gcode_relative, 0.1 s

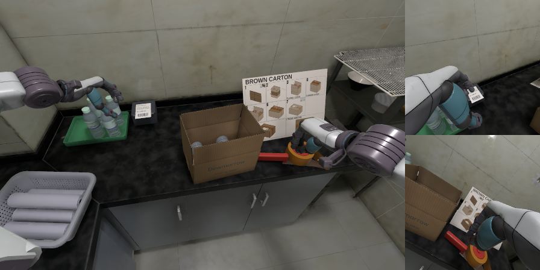R 666 -121 209, 24 13 -96, 83 48 27, 0, tips 20 51 152, 30 65 155, 6 65 154. L 599 546 249, 30 -34 -89, -91 -39 -16, 63, tips 21 -16 153, 30 -100 155, 5 -99 154. Base. Head 20 46. Camera 156 28 703, 65 24 -72, 35 -94 0

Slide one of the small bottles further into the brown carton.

T2 G91 G1 X-4.8 Y17.7 Z-2.1 A-2.0 B-0.4 C3.9 S62.6
